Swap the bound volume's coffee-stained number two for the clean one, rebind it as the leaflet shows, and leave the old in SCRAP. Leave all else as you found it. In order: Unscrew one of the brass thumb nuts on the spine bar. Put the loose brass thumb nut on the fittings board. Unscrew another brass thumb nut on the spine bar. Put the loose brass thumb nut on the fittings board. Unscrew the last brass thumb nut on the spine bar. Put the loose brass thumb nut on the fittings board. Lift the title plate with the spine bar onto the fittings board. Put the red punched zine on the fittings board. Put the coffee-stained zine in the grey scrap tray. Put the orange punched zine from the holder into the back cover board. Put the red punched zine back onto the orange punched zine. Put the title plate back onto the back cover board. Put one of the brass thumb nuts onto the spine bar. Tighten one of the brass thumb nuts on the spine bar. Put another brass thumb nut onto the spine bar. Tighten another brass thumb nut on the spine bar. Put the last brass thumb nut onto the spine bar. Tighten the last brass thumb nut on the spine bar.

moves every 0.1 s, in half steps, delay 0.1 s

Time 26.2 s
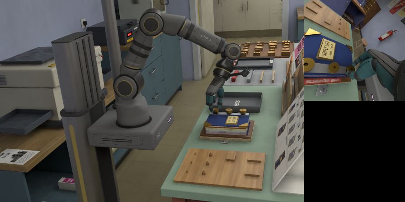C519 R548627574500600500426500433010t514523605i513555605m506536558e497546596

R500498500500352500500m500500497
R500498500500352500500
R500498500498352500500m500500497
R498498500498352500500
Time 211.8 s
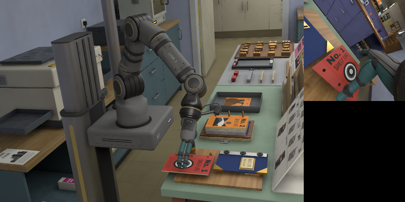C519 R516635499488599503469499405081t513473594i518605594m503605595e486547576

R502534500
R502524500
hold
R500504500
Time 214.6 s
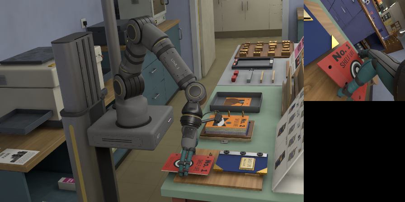C519 R516641499488599503469499405081t514481598i518599598m503597603e488548574

R519470527
R532464547
R545462566
R551462576
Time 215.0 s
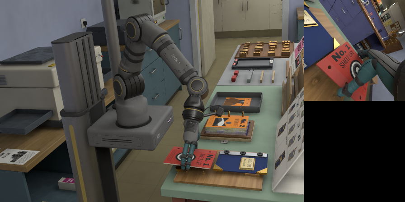C519 R519637504488599502469499405081t514481598i518599598m503597603e487547577

R555462580
R557462582
R557462582
R557464582
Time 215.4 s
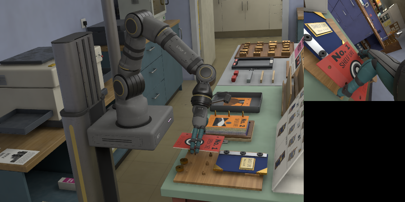C519 R527631516488599502469498405081t514481598i518599598m503597603e486544583

R556468586
R560472591
R566482599
R572490605
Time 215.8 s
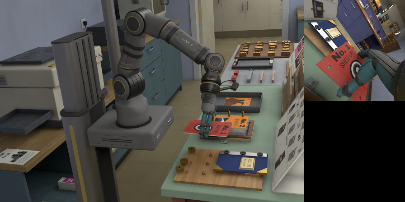C519 R536626530488599502469498405081t514481598i518599598m503597603e486543588

R573496609
R573498611
R573498609
R568502603
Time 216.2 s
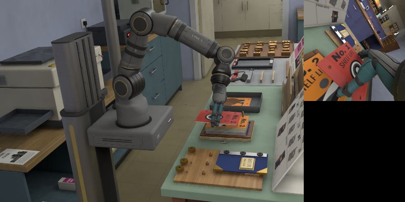C519 R547625547488599502469498405081t514481598i518599598m503597603e490544590

R553510578
R536518554
R519516527
hold
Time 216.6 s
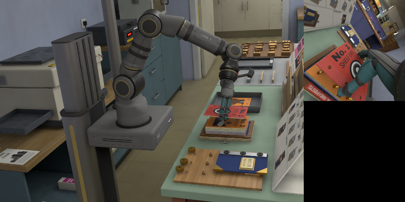C519 R556626559488599502469498405081t514481598i518599598m503597603e496546591

hold
hold
hold
R498504498502498494500
R498508498502498492500
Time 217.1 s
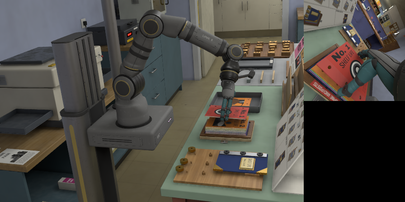C519 R556627560488599502469499405081t514481598i518599598m503597603e497547591

R498514498502498490500
R498516498
R498518496
R498518498
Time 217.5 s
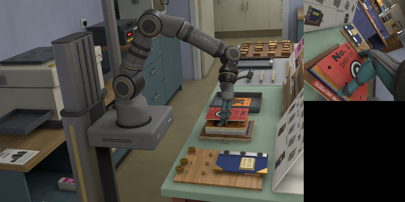C519 R556629560493600503470501405081t514481598i518599598m503597603e496546591

hold
hold
hold
hold
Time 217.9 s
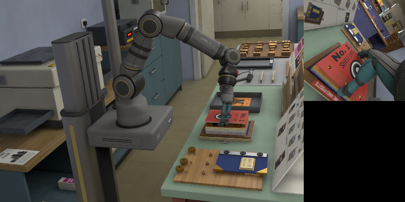C519 R556631560493600503470501405081t514481598i518599598m503597603e496546591

R502502498498498502500
R502504498
R502506498e506504490
R500508498
hold
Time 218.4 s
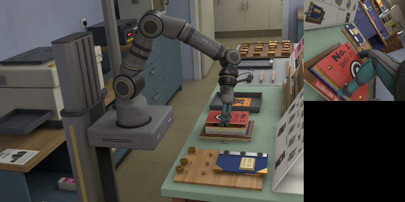C519 R556632560492600502470500404081t514481598i518599598m503597603e497547591

R500504498
R500502498
hold
hold
Rt497502501i500497502m501494501
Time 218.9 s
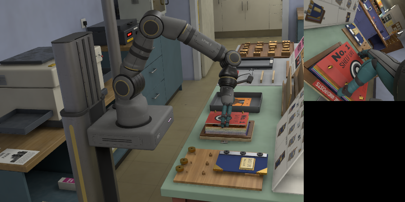C519 R556633560492600502470500404081t514481598i518599598m503597603e497547590

Rt499501501i500499501m500498501
Rt500499500i500500499m500501500
Rt500499499i500501499m500501499
Rt500498498i500502498m500502498
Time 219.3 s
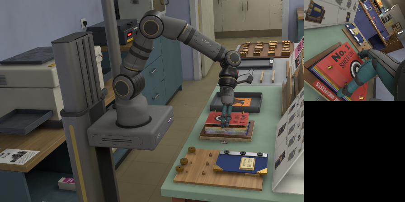C519 R556633560492600502470500404081t514480598i518600597m503598603e497547590

Rt500497498i500503498m500502498
Rt499494496i500506496m500507495
Rt500495497i500504497m500508493
Ri500501499m500506495
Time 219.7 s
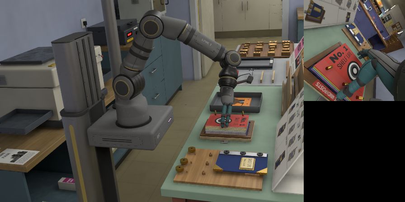C519 R556633560492600502470500404081t513475595i518605594m503603599e497547590

Rt500499499m500502497
R500496500
R498482500498500494500
R498468500497496488500
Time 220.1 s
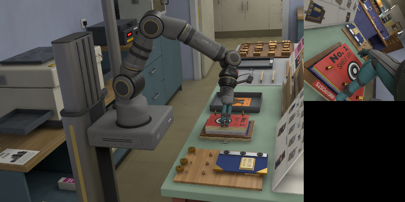C519 R556633560492600502470500404081t513473593i518605594m503606595e497547590

R500460500497474486500
R504462498499448488500
R508470498500420492500
R510478498500402496500
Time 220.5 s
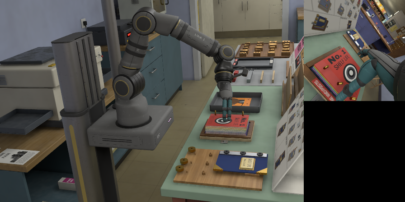C519 R557627560499600500486500401081t513473593i518605594m503606595e491543593

R510484498500390498500
R510486498500386498500
R510488498500388498500
R510488498500394498500
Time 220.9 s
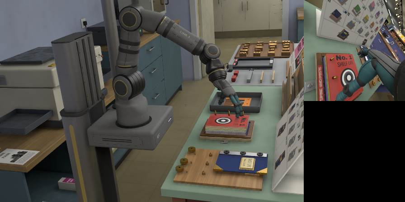C519 R558625560499600501542501409081t513473593i518605594m503606595e479540598

R510488496500402498500
R510488494498412498500
R510488494498422498500
R510490494498434498500
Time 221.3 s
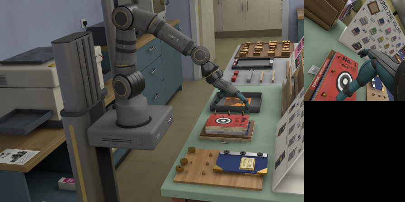C519 R559623560499600501582501443081t513473593i518605594m503606595e474539600

R508492494498448498500
R506494496500466498500
hold
hold
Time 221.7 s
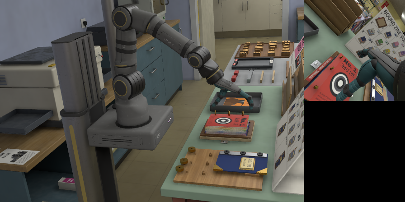C519 R560622559500600500594500467081t513473593i518605594m503606595e474539598

R502500500
hold
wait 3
Rt499502502i499498502m500493502
Rt499506505i497493505m500471504
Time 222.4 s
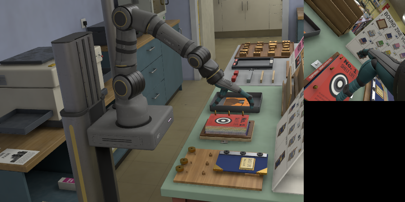C519 R561622559500600500595500468081t513473593i518605594m503606595e474539598

Rt501511508i496488508m501441488
Rt502513508i496487508m502441472
Rt501511505i498490505m502461466
Rt499507503
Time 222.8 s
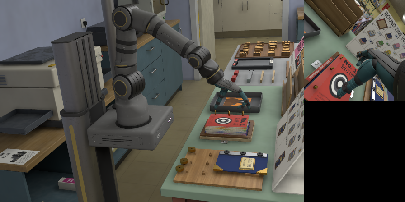C519 R561622559500600500595500468078t514482600i514595601m504551587e474539598

hold
Rm500499496
hold
hold
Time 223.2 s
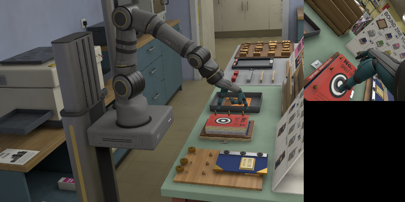C519 R561622559500600500595500468061t513489603i513589604m505537563e474539598

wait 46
R501500474t500503501i499493501
R502502448t500508501i499486494
R502504408t500511497i500483488
R499506380t500511493i500488488
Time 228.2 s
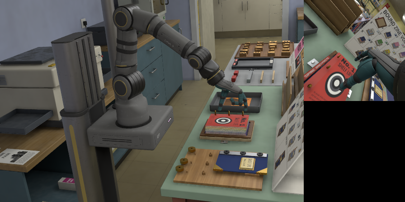C519 R561622555500600500595500468050t513495604i512577602m505537563e475539597

R496506360t500511488i500497494
R494508352t500508493i500500499
R492512350t500504500i501495498m500500498
R494518354t500501497i500499498m501500500
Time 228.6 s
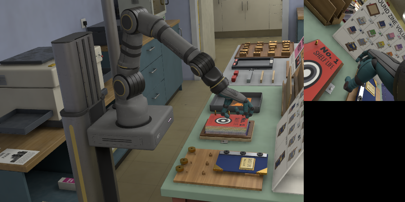C519 R560623534500600501595500469034t513508595i513570593m505537563e482542589

R494526362t500500499i500500501
R496534370t500504496i500498499m500500499
R497542380t500500497i500501500m499500500
R497546388t500499501i500500499
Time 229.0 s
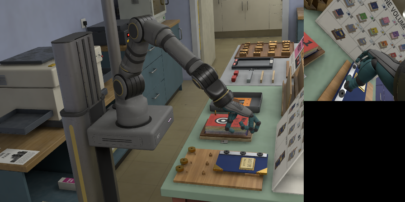C519 R560627513500600501595501469030t513510593i513567592m505537562e489548576

R498542406t500499498i500502500m500500501
R499532428
R500520456
R499510478
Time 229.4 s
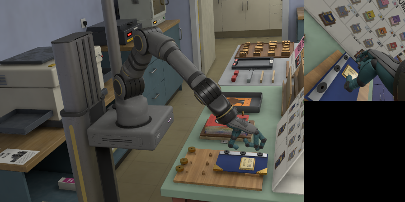C519 R559633498500600501595500469031t513509591i513569591m505537562e493556564

Rt499500500
hold
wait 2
R500502500
R500506500
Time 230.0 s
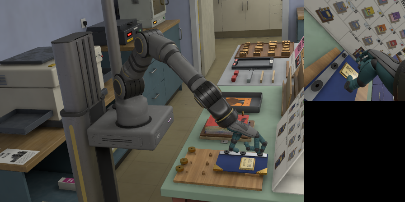C519 R559634496500600500595500468031t513509591i513569591m505537562e494558563

R500508500
R500508500
R500508500
R500508500
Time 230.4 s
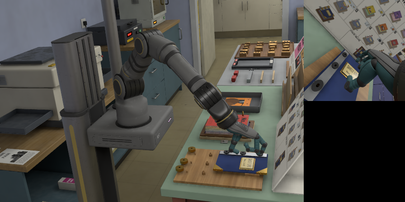C519 R559635496500600500595500468031t513509591i513569591m505537562e494559562

R500510500
R500510500
R500512500
R500514500
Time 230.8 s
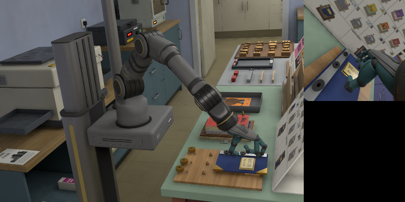C519 R559637496500600500595500468031t513509591i513569591m505537562e494559562

R500518500
R500518500
R500514500500498500500
hold
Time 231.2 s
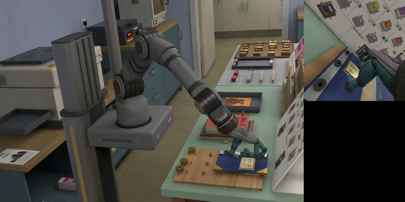C519 R559640496500600500595500468031t513509591i513569591m505537562e494560561

hold
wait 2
Rt501505499i500495500
hold
Ri500495500
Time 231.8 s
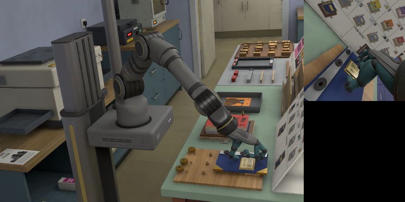C519 R559640496500600500595500469030t513510591i513568591m505537562e494560561

Rt501504500i501495500
Ri500495500
Rt500503500i500495500
Rt500502500i501495500
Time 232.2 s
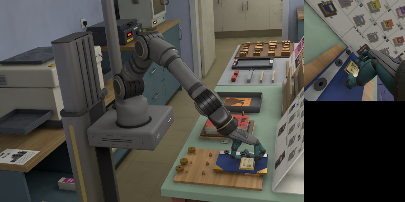C519 R559640496500600500595500469021t514515590i514561591m505537562e494560561

Rt500502500i500501500
Ri500502500
Ri500497499
R502502500t500503499i501493498m500500497
Rt500505499i501492498
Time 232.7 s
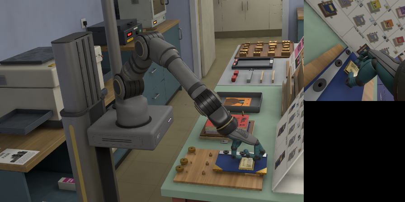C519 R559640496500600500595500469018t514518590i514559591m505537562e494560561

hold
Rt500507498i501491497m500500497
hold
Rm500500497
hold
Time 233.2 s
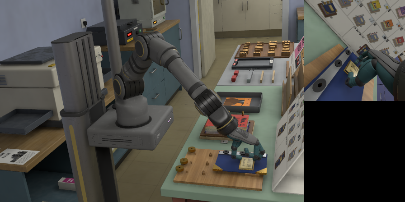C519 R559640496500600500595500469018t514517591i514559592m505537558e494560561

R500500500m500500498
hold
Rm500500498
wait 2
R500494500m500501498
R502488500
R502480500
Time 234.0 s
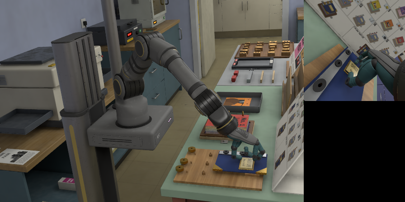C519 R559640496500600500595500469018t514518591i514559592m505537554e494560561

R502474500
R500478500
hold
hold
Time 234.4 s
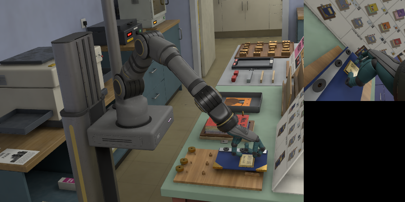C519 R559637496500600500595500469018t514518591i514559592m505538553e494559562

hold
hold
R500498500
R500492502498500502500
R502484508496500504500
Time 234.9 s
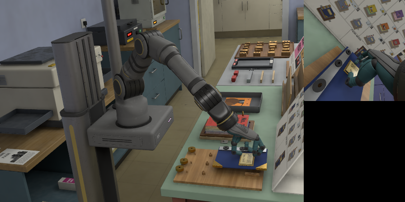C519 R559637496500600500595500469018t514518591i514559592m505538553e494559562

R501474526496498506500
R502468550
R503464572
R502464588
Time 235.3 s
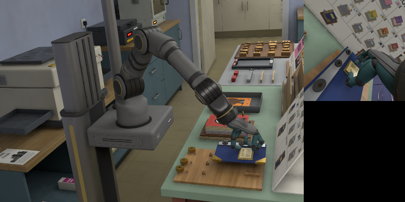C519 R559633501498600498595501470018t514517591i514559592m505538553e494556565

R502464594
R502466596
R502470598
R504476604
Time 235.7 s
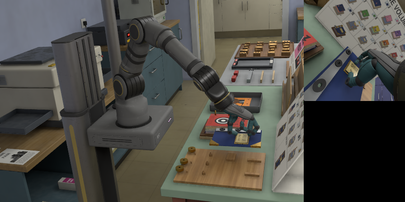C519 R560628515498600498595501470018t514517591i514559592m505538553e490549575

R503484610
R503490614
R503496618
R503498618500502500500
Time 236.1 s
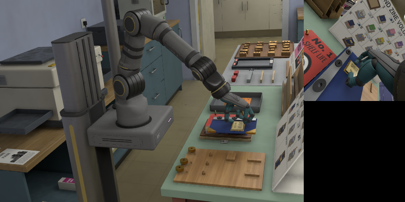C519 R560625532498600498595501470018t514517591i514559592m505538553e485543585

R503498618
R503498616
R504502600
R503510576
